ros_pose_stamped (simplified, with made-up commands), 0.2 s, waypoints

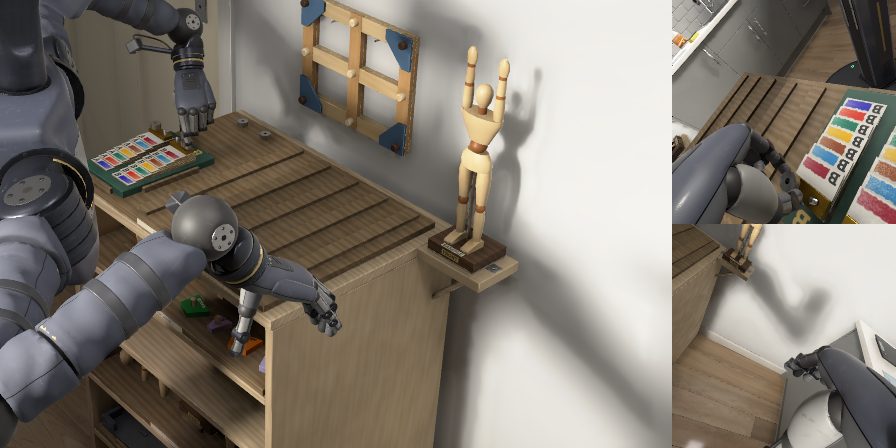R 341 -360 257, 0 0 -100, 94 34 0, 96, tips 15 -12 123, 21 106 124, 4 106 125, -13 107 122, -28 104 102. L 324 516 77, 0 0 -100, -2 100 0, 9, tips 17 -30 125, 15 -64 126, 6 -45 63, -10 -43 56, -22 -42 51. Base. Camera 126 -1453 1109, 21 82 -53, 97 -23 4
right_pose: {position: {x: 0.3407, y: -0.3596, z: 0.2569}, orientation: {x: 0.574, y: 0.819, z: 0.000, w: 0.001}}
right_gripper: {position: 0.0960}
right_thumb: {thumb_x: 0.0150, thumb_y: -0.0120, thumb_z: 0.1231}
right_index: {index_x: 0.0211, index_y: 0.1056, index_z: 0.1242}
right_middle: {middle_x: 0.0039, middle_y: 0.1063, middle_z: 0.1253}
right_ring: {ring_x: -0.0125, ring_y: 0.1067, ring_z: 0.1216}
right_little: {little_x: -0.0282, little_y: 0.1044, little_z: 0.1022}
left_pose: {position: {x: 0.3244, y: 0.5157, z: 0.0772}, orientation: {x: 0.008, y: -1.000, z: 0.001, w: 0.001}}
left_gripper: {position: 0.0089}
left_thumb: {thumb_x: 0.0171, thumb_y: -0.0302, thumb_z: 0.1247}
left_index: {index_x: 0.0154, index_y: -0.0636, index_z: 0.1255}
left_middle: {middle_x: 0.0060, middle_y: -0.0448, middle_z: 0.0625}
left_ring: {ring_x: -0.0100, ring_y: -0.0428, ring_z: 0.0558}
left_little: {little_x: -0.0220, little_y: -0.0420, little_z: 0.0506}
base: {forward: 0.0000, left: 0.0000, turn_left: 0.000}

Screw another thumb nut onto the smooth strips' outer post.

right_pose: {position: {x: 0.3410, y: -0.3597, z: 0.2567}, orientation: {x: 0.574, y: 0.819, z: 0.000, w: 0.001}}
left_pose: {position: {x: 0.3254, y: 0.5152, z: 0.0771}, orientation: {x: 0.199, y: -0.980, z: 0.001, w: 0.001}}
left_gripper: {position: 0.0119}
left_thumb: {thumb_x: 0.0176, thumb_y: -0.0291, thumb_z: 0.1244}
left_index: {index_x: 0.0154, index_y: -0.0666, index_z: 0.1255}
left_ring: {ring_x: -0.0101, ring_y: -0.0430, ring_z: 0.0558}
left_little: {little_x: -0.0216, little_y: -0.0420, little_z: 0.0505}
